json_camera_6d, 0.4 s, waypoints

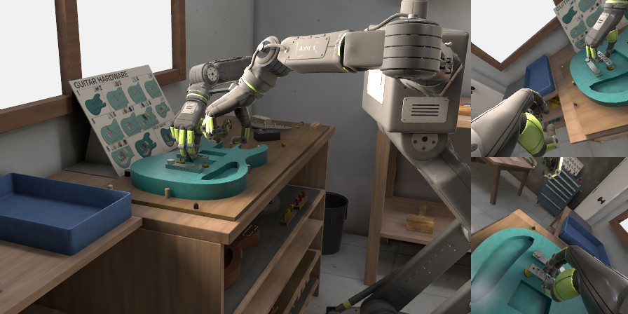R -116 -10 1424, -1 96 28, -39 26 -88, 12, tips 15 34 124, 24 61 125, 6 61 125, -10 42 56, -22 42 51. L -21 -25 1145, -1 96 29, 99 5 -16, 11, tips 17 -28 106, 17 -65 108, 7 -44 74, -10 -40 66, -21 -39 59. Base. Camera 496, 1 -96 -29
{"right": {"position": [-0.116, -0.010, 1.424], "rotation": [0.922, 0.118, -0.370, -0.388, 0.259, -0.884], "gripper": 0.012, "thumb": [0.015, 0.034, 0.124], "index": [0.024, 0.061, 0.125], "middle": [0.006, 0.061, 0.125], "ring": [-0.010, 0.042, 0.056], "little": [-0.022, 0.042, 0.051]}, "left": {"position": [-0.021, -0.025, 1.145], "rotation": [0.168, -0.285, 0.944, 0.986, 0.055, -0.159], "gripper": 0.011, "thumb": [0.017, -0.028, 0.106], "index": [0.017, -0.065, 0.108], "middle": [0.007, -0.044, 0.074], "ring": [-0.010, -0.040, 0.066], "little": [-0.021, -0.039, 0.059]}, "base": [0.000, 0.000, 0.000]}

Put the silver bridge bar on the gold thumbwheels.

{"right": {"position": [-0.116, 0.001, 1.429], "rotation": [0.922, 0.117, -0.370, -0.388, 0.260, -0.884], "gripper": 0.000, "thumb": [0.017, 0.050, 0.119], "index": [0.023, 0.053, 0.122], "middle": [0.006, 0.053, 0.121], "ring": [-0.010, 0.042, 0.057], "little": [-0.022, 0.042, 0.051]}, "left": {"position": [-0.021, -0.025, 1.145], "rotation": [0.168, -0.284, 0.944, 0.986, 0.055, -0.159], "gripper": 0.011, "thumb": [0.017, -0.028, 0.106], "index": [0.017, -0.065, 0.108], "middle": [0.007, -0.044, 0.074], "ring": [-0.010, -0.040, 0.066], "little": [-0.022, -0.039, 0.059]}, "base": [0.000, 0.000, 0.000]}
